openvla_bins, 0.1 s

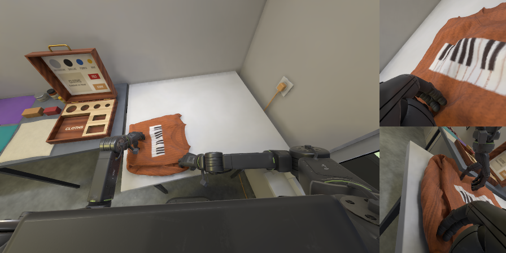R -14 201 627, -7 54 84, -92 -35 15, 35, tips 13 16 104, 20 63 105, 5 63 106, -8 33 55, -18 32 50. L -272 94 702, 0 55 83, -21 82 -54, 48, tips 13 -10 105, 18 -71 106, 3 -70 105, -11 -64 102, -23 -66 92. Base. Head -3 56. Camera 1430, 0 -56 -83

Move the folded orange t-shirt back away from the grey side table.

128 128 128 128 128 128 110 128 128 128 128 128 128 128 128 128 128 128 128 128 128 128 128 128 128 128 128 128 146 128 128 128 128 128 128 128 128 128 128 128 128 128 128 128 128 128 128 128 128
